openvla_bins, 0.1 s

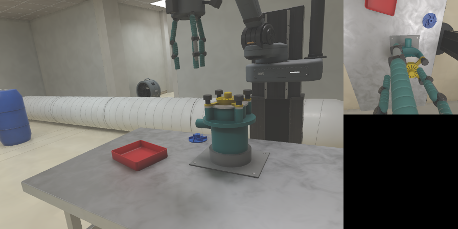R 62 -155 697, 10 97 23, -17 -21 96, 79. Camera 1104, -9 -97 -23

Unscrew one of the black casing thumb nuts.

134 132 126 132 170 138 84
